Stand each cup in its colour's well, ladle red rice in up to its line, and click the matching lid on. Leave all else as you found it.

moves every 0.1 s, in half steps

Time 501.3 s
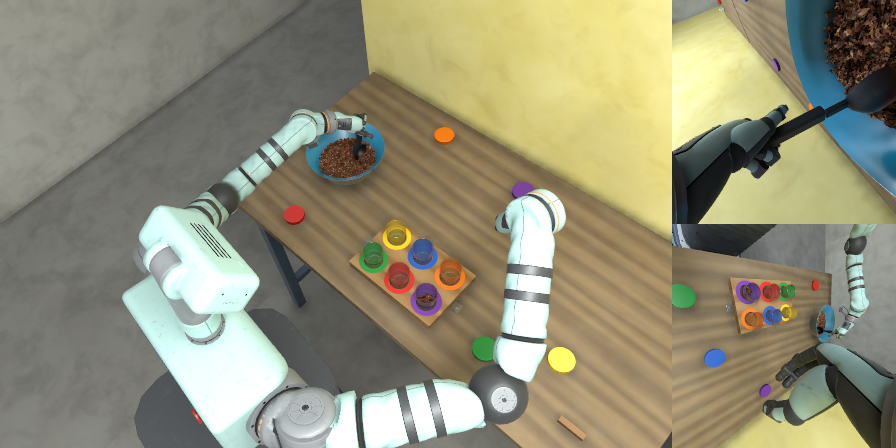C556 R560737396560577524426542552026t513520604i517559605m504559605e531723313 L480782526539539583409501542000t555419567i519466551m504464546e387773453

L494498485483488480500
L485496493478490476500e498522483
L482490500476494472500
L484484507479496472500
L493470502485498480500
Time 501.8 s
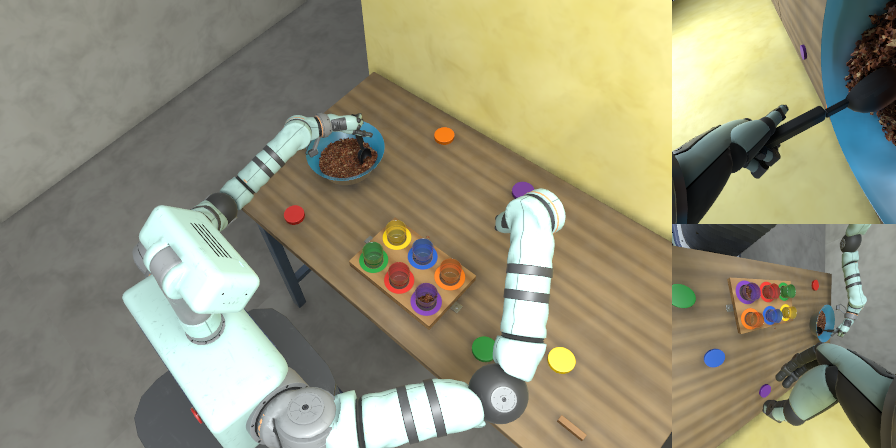C556 R560737396560577524426542552026t513520604i517559605m504559605e531723313 L477781525543545578410528533000t555420567i519466551m504464546e385777450

L502458494
L501448493500500500500
L490440497
L472444508497500495500
L462452518487500484500
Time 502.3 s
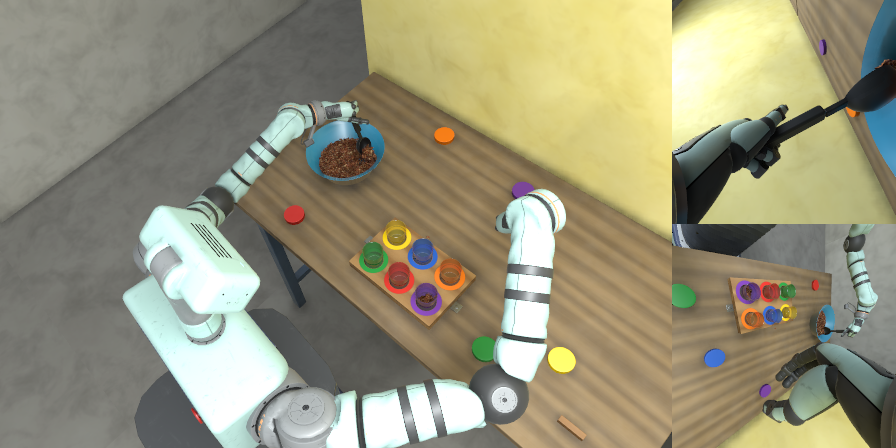C556 R560737396560577524426542552026t513520604i517559605m504559605e531723313 L475768525545546577411533531000t555419567i519466551m504464546e382774453

L470468514479504475500
L486484501475510471500
L516498472475518474500
L546506442477526478500
L568510421480532483500
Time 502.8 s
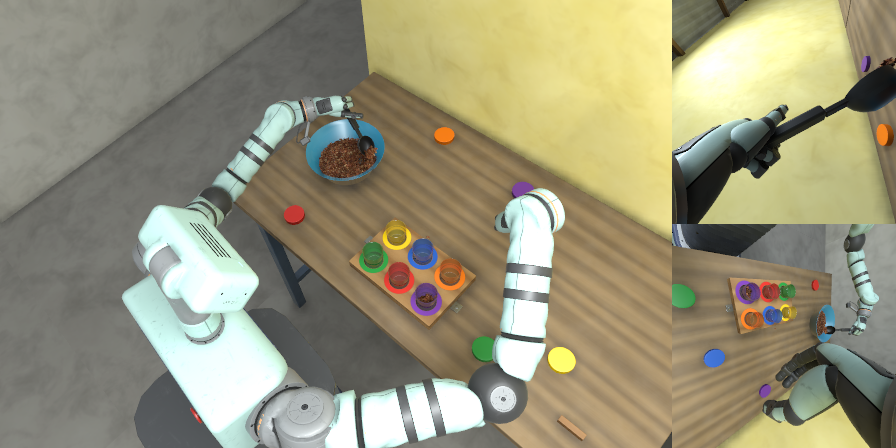C556 R560737396560576524426542552026t513520604i517559605m504559605e531723313 L476766521564550558426559531000t555419567i519466551m504464546e383775452

L580510410485536487500
L585510401489536491500
L587508398494534495500
L589504397497534497500
L590502392498536499500
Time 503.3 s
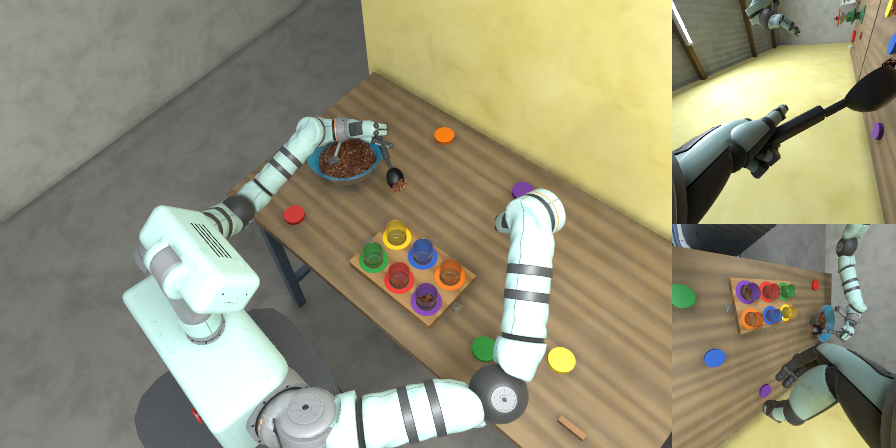C556 R560737396560576524426542552026t513520604i517559605m504559605e531723313 L500769494582548529443568547000t555419567i519466551m504464546e398778447

L589502390500536500500
L591502388500534500500
L590502385500534500500
L589502384500534500500
L586502384500534500500
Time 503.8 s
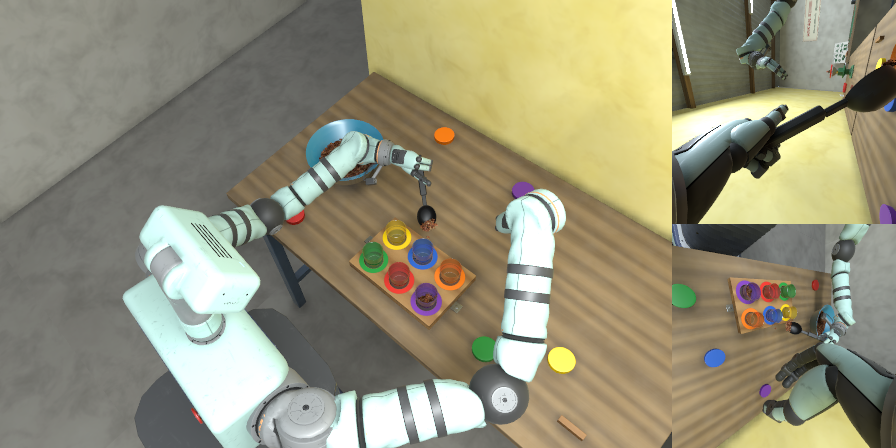C556 R560737396560577524426542552026t513520604i517559605m504559605e531723313 L526771462588548501462568563000t555419567i519466551m504464546e419773439

L583500384503532500500
L564498395513526500500
L543494411523518501500
L518488432533510498500
L498484446541504495500
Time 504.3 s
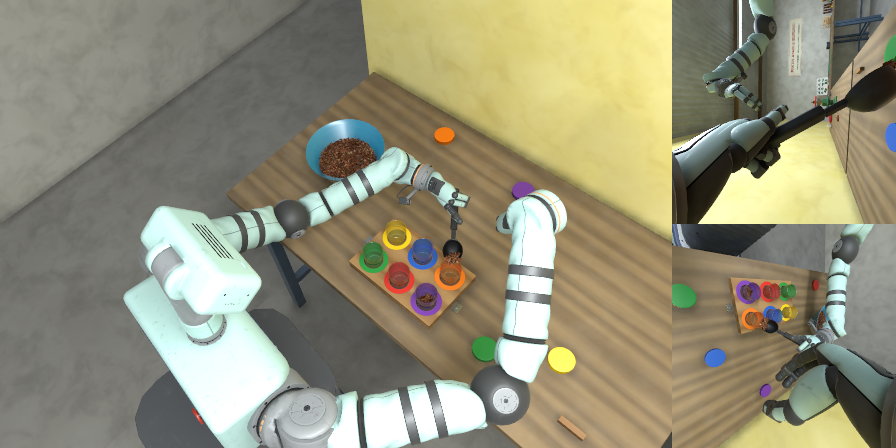C556 R560738396560577524426541552026t513520604i517559605m504559605e531723313 L542771435587549491477556579000t555419567i519466551m504464546e433765431

L490482453544500495500
L490480455541500495500e483508514
L492480457539500494500e484498523
L490482455539502494500
L490486455539502494500
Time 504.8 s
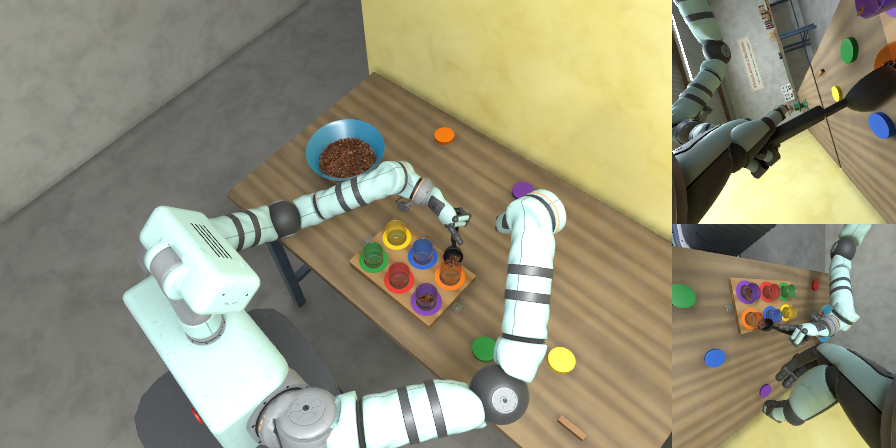C556 R560737396560577524426541552026t513520604i517559605m504559605e531723313 L541766423589544509479522595000t555419567i519466551m504464546e428769434

L490488455539500496500
L490492453539500496500
L490494453539502494500
L490498453538502495500
L491502451538500495500
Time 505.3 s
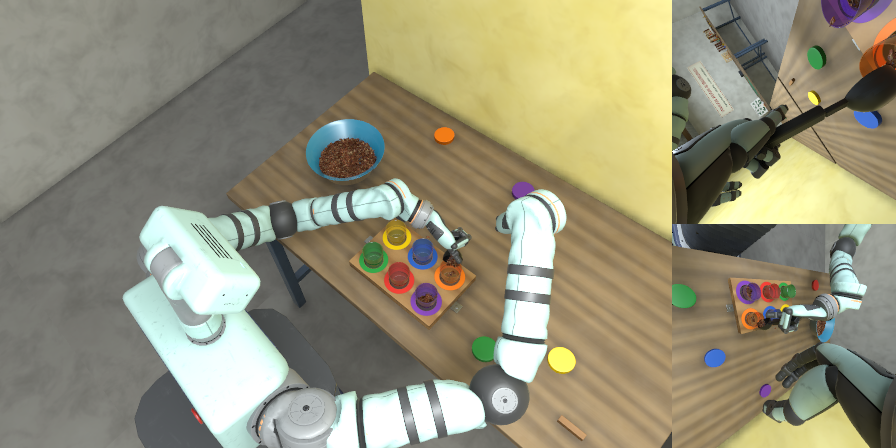C556 R560737396560577524426541552026t513520604i517559605m504559605e531723313 L539765411591533524480486597000t555419567i519466551m504464546e428769434

L491506451538500495500e507494498
L490508453539500496500e508492499
L489502460535500495500e511494493
L490492471527500496500e508490499
L486474504511496499500e501484514
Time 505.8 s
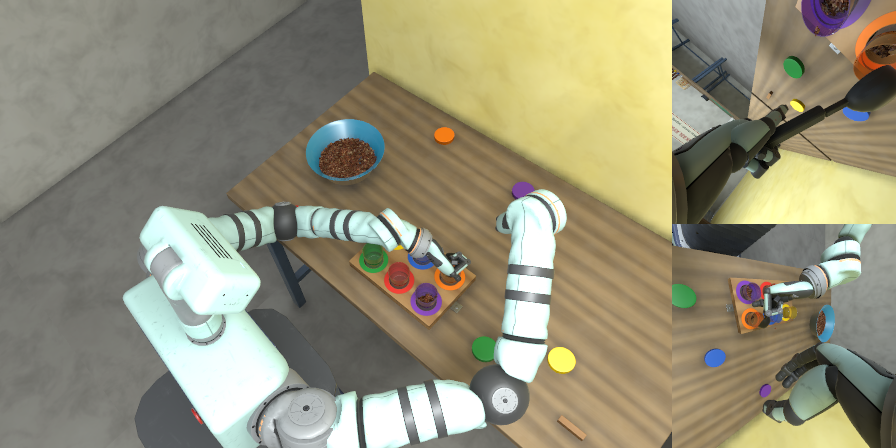C556 R560737396560577524426541552026t513520604i517559605m504559605e531723313 L537766400592519533478456587000t555419566i519466551m504464546e430768433

L475460542496492499500
L459462578488484498500
L443474606485478496500
L434484620485476496500
L430490624488474495500e423520540
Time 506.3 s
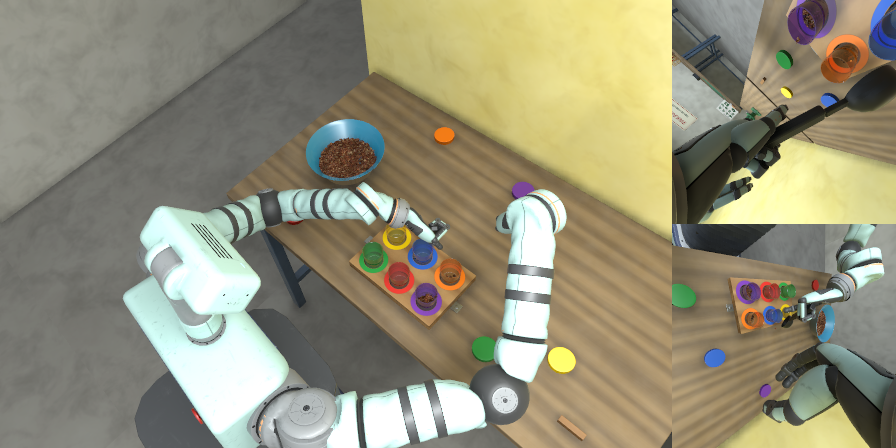C556 R560738396560577524426541552026t513520604i517559605m504559605e531723313 L526759423587521545463464586000t555419566i519466551m504464546e418768444

L428492624488472495500
L426494626488470495500
L426496626488470495500
L425496628488472495500e424504523
L423494626489472494500
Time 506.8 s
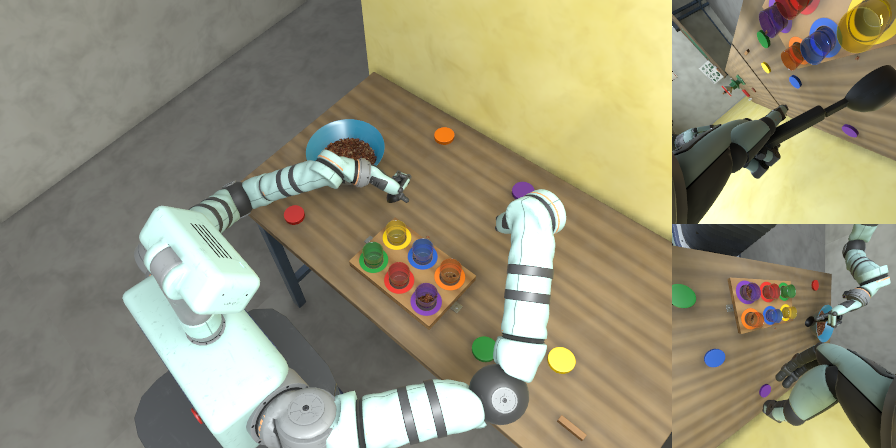C556 R560737396560577524426541552026t513520604i517559605m504559605e531723313 L506758458573524564441476577000t555419566i519466551m504464546e396771453

L422496625489472494500
L422496625490472497500e436492514
L422496625490472497500
L420498624488472495500
L419498622488470495500
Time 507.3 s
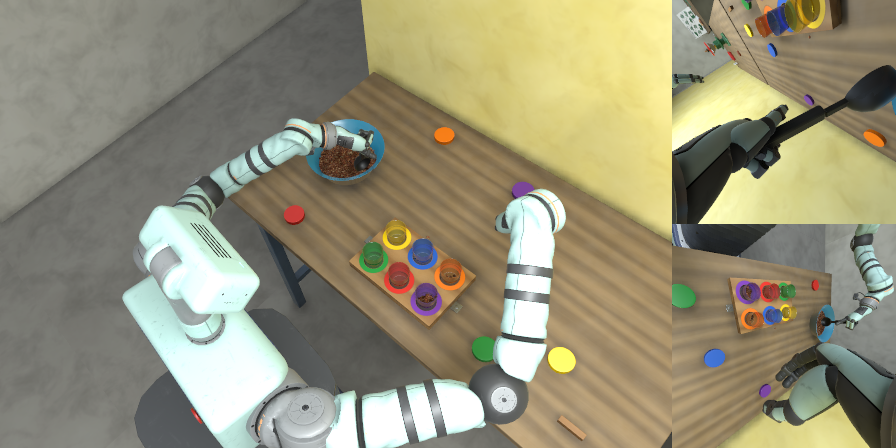C556 R560737396560577524426542552026t513520604i517559605m504559605e531723313 L484758493556529578422486561000t555419566i519466551m504464546e377767457

L417498621490470497500e462486505
L417498621490472497500e471486504
L420498615488474495500
L426498605491474495500
L443500580494480498500
